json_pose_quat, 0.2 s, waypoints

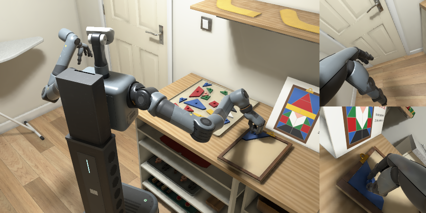R 363 -695 41, -1 -1 -100, -20 -98 1, 2, tips 17 32 124, 24 57 125, 6 44 70, -13 40 62. L 450 426 228, 0 0 -100, -100 0 0, 96, tips 17 13 122, 29 -106 123, 6 -107 125, -18 -107 121. Base. Camera -999 -796 1105, 74 36 -57, 42 -91 -3
{"right": {"position": [0.363, -0.695, 0.041], "rotation": [0.005, 0.995, -0.101, -0.005], "gripper": 0.002, "thumb": [0.017, 0.032, 0.124], "index": [0.024, 0.057, 0.125], "middle": [0.006, 0.044, 0.070], "ring": [-0.013, 0.040, 0.062]}, "left": {"position": [0.450, 0.426, 0.228], "rotation": [0.000, 0.707, -0.707, 0.000], "gripper": 0.096, "thumb": [0.017, 0.013, 0.122], "index": [0.029, -0.106, 0.123], "middle": [0.006, -0.107, 0.125], "ring": [-0.018, -0.107, 0.121]}, "base": [0.000, 0.000, 0.000]}

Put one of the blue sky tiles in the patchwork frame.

{"right": {"position": [0.363, -0.695, 0.042], "rotation": [0.001, 0.995, -0.100, -0.002], "gripper": 0.004, "thumb": [0.017, 0.031, 0.124], "index": [0.024, 0.059, 0.125]}, "left": {"position": [0.451, 0.426, 0.228]}}
